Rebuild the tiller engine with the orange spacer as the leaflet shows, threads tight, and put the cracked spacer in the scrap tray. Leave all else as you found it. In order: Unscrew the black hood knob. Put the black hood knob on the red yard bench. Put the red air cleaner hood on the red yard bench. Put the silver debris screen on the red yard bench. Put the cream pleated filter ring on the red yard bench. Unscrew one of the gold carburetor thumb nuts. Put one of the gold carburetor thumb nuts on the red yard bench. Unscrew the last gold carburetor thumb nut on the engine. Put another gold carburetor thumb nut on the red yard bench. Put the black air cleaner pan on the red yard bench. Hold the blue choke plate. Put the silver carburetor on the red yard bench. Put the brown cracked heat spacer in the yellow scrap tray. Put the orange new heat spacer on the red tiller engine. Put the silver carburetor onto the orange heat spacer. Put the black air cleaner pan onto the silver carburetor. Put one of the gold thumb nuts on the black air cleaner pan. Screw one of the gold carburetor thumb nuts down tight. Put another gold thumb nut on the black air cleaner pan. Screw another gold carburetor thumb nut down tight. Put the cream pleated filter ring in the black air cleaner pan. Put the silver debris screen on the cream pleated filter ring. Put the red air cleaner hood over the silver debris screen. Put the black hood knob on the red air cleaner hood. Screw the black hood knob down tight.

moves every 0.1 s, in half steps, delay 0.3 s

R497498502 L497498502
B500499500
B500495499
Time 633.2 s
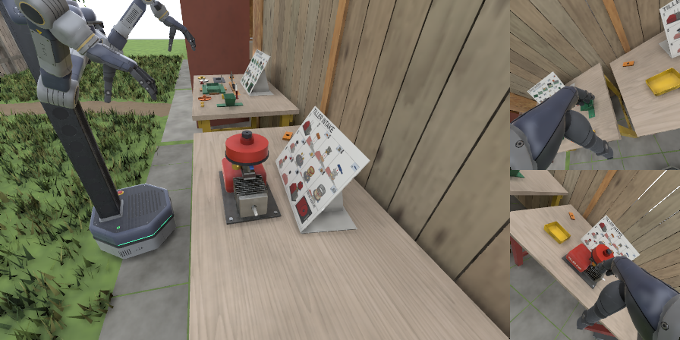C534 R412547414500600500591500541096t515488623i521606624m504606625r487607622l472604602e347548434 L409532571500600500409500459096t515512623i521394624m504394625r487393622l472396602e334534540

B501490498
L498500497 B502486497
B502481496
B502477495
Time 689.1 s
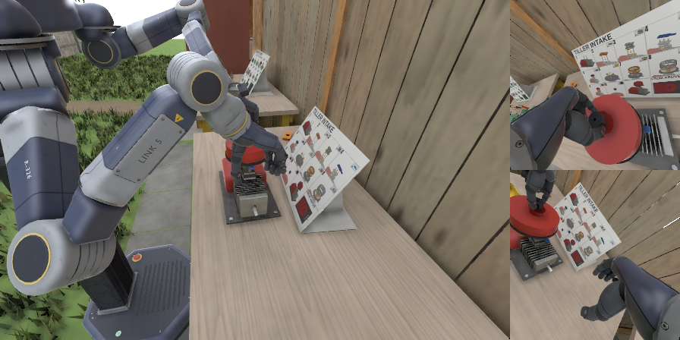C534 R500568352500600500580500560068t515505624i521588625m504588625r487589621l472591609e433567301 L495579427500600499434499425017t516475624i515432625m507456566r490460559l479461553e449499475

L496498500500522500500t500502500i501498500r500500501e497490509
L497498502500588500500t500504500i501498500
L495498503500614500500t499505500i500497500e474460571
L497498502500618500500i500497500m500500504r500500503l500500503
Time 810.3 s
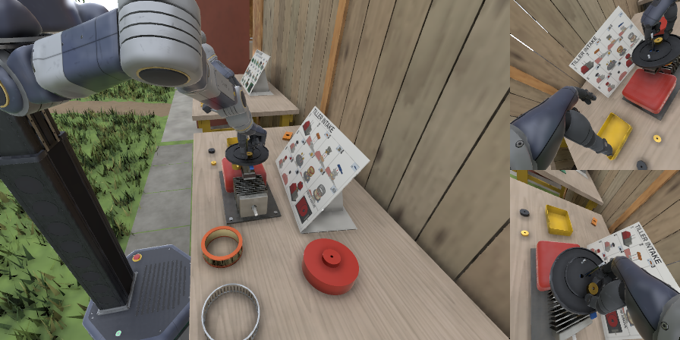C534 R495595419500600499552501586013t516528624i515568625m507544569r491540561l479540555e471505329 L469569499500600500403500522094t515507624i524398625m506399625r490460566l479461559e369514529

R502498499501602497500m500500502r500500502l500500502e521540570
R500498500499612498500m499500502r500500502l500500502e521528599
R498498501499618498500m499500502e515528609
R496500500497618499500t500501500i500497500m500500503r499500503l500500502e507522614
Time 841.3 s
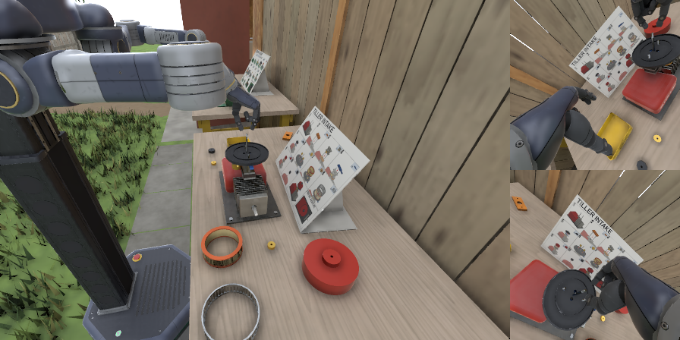C534 R494575427500600499598501521011t515528624i516565625m506543574r490540566l479539559e476518343 L469569499500600500403500522094t515507624i524398625m506399625r490460566l479461559e369514529

R496514498t500505500i500495500
R498506497
R499502498t500505500i500495500
Rt500504500i501495500
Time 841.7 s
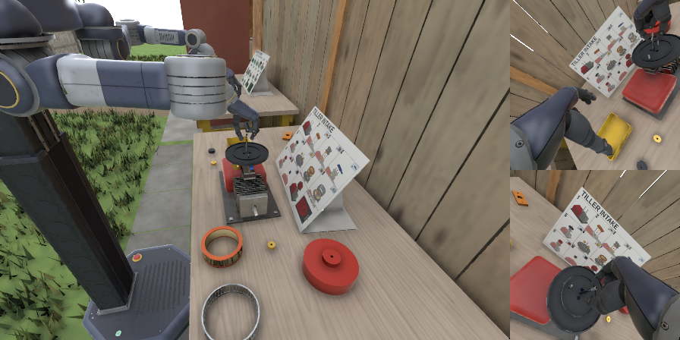C534 R494584428500600500598501521011t515528624i516565626m506543574r490540566l479539559e476522344 L469569499500600500403500522094t515507624i524398625m506399625r490460566l479461559e369514529

Rt500504500i501495500
Rt500504500i501494500
Rt499504500i500494500
Rt500504500i500499499
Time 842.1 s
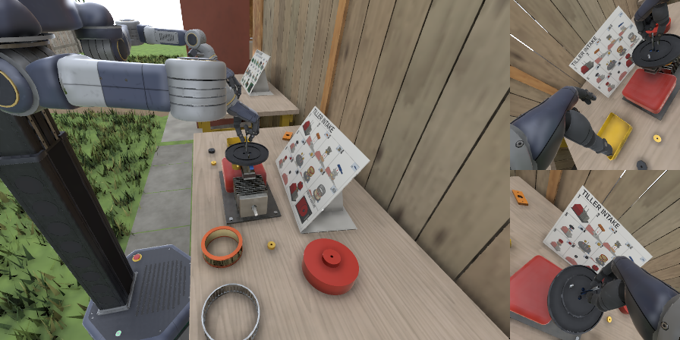C534 R494585428500600500598500521002t515534624i516559626m506543574r490540566l479539559e476523344 L469569499500600500403500522094t515507624i524398625m506399625r490460566l479461559e369514529

R498500497t500503499i500495498
R498500494t501507497i502491496m500500497r500500497l500501498
Rl501500497
Ri501491498m500500497r500500497l501500497
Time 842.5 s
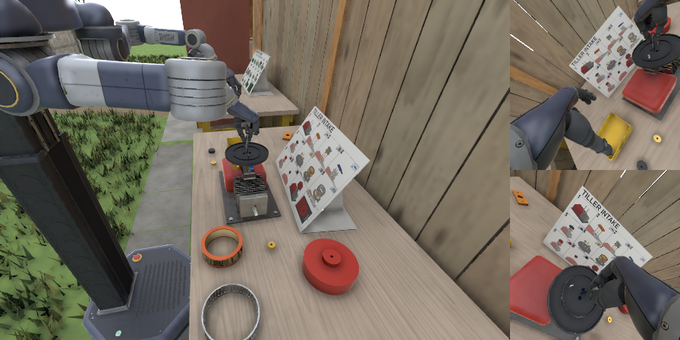C534 R494585428500600500598500521000t515537625i516555626m506543574r490540566l479539559e476523344 L469569499500600500403500522094t515507624i524398625m506399625r490460566l479461559e369514529

Rt500507498m500500497r500500497l501500498
Rm500500497r500500497l500500498
R498498497m500500497r500500497l500500498
R498494497
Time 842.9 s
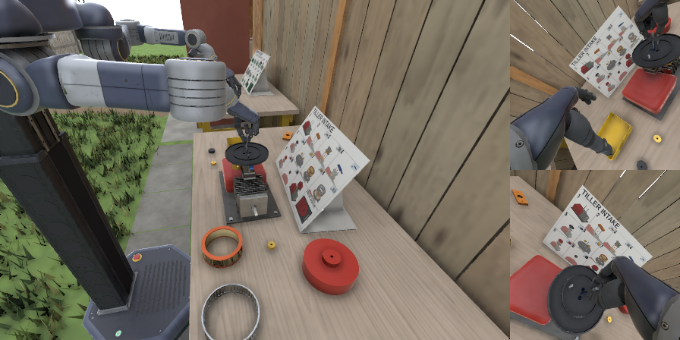C534 R494585427500600500598500521000t516538624i517554626m506544571r490540563l479539557e476523343 L469569499500600500403500522094t515507624i524398625m506399625r490460566l479461559e369514529

R498488497m500500497r500501498l500501498
R498480497
R498472497
R499470498i501493497m500501499r500501499l500501499
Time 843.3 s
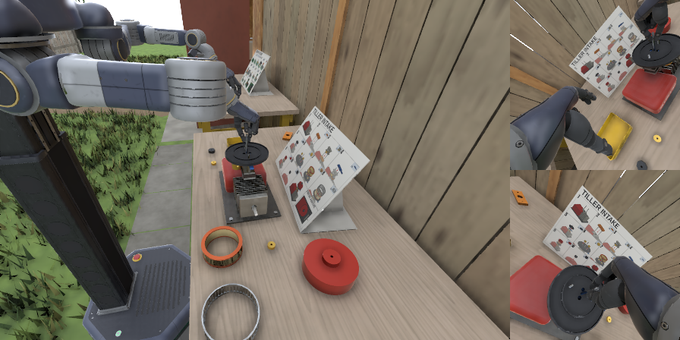C534 R494584427500600500598500521000t515537624i516554626m506544567r490540560l479539554e476523344 L469569499500600500403500522094t515507624i524398625m506399625r490460566l479461559e369514529

R500470496
R502470484
R508470469e495484470
R516478444500502500500e490484447
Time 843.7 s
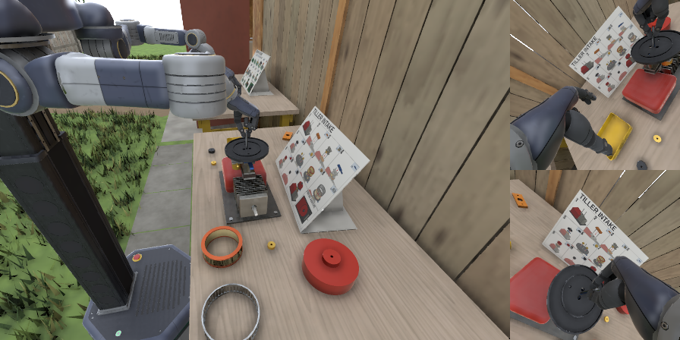C534 R494580427500600500598500521000t515537624i516553626m506544565r490541558l478541553e476521343 L469569499500600500403500522094t515507624i524398625m506399625r490460566l479461559e369514529

R522486424500504500500e483488430
R528494406500508500500e475494414
R530500395500508500500e467502407
R531506392500508500500e459508407
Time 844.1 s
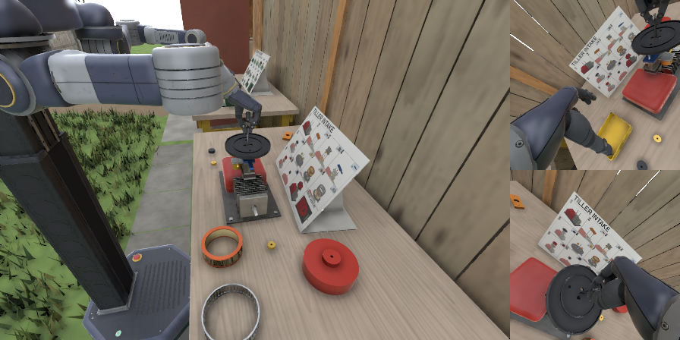C534 R496574421500600500598500520000t515537624i516553626m506545565r490542558l478541552e475517336 L469569499500600500403500522094t515507624i524398625m506399625r490460566l479461559e369514529

R532512394500510500500e455506415
R531526397500510500500e452510426
R529536401500510500500e451520432
R528542403500512500500e454526439
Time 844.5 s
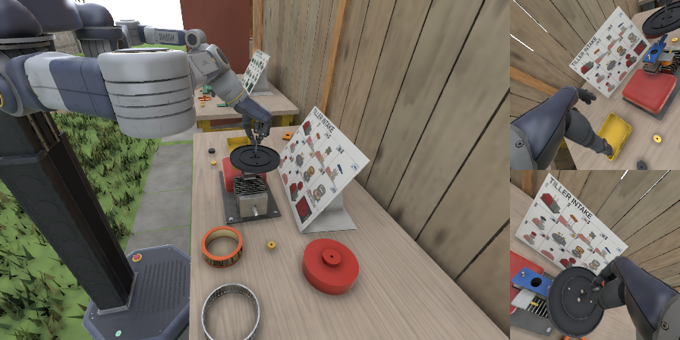C534 R503574399500600500599500514000t515537624i516553626m506545565r490542558l478541552e468517316 L469569499500600500403500522094t515507624i524398625m506399625r490460566l479461559e369514529

R528546403500512500500e451522446
R528548403500512500500e452522455 Le503504501
R528546403499512498500e456520462
R529546405499512498500t502508497e457524466
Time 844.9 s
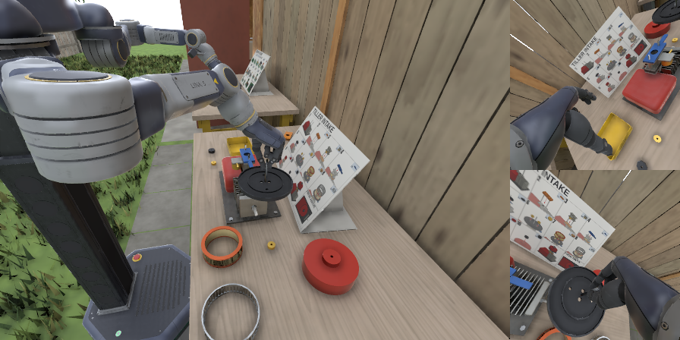C534 R510582377500600500600500506000t515537624i516553626m506545565r490542558l478541552e457521301 L469569499500600500403500522094t515507624i524398625m506399625r490460566l479461559e369514529

R529546405500512500500e461524473
R528546403500512500500e463520476
R527548404500512500500e469520482
R528546406499512498500e474516486
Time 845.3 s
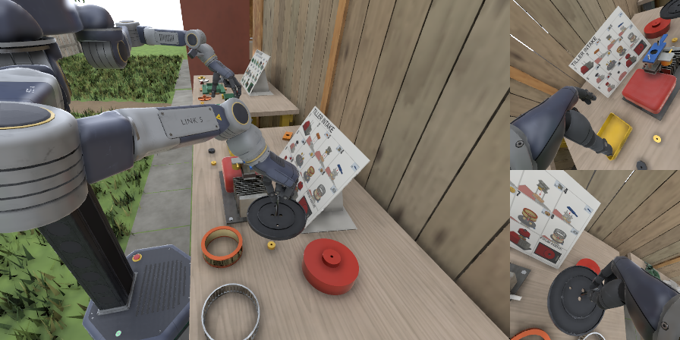C534 R517593356500600500600500497000t515537624i516553626m506545565r490542558l478541552e446526291 L469569499500600500403500522094t515507624i524398625m506399625r490460566l479461559e369514529

R528546406499510498500e480520491
R528548406500510500500e484520494
R529548408499510498500e493522500
R526552412499508498500e498526504
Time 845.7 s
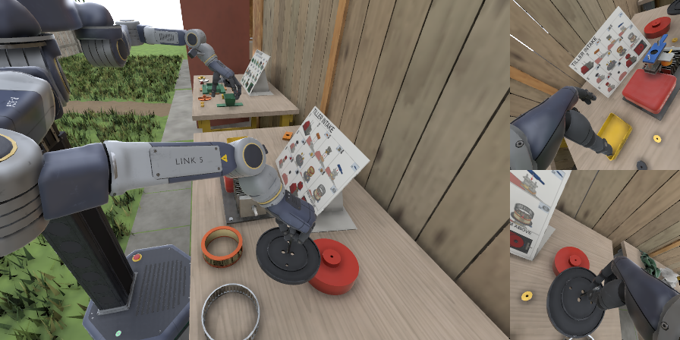C534 R523604335499600500599501488000t516538624i516553626m506545565r490542558l478541552e439530287 L469569499500600500403500522094t515507624i524398625m506399625r490460566l479461559e369514529

R524556418500508500500e503528508
R518558436500506500500e509532513
R512558456499504498500e510532515
R507552474499504498500e508534516
